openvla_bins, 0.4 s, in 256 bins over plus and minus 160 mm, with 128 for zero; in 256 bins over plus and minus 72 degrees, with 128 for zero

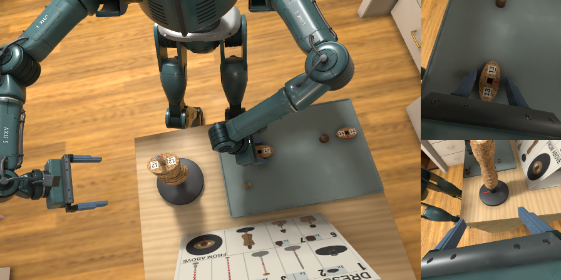R -292 108 750, 74 4 67, 25 91 -34, 110. L 157 34 900, 61 19 77, 13 93 -34, 58. Base. Camera 900, -9 -33 -94

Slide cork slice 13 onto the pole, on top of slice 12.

128 128 128 128 128 128 255 128 129 130 128 128 128 85 128 128 128
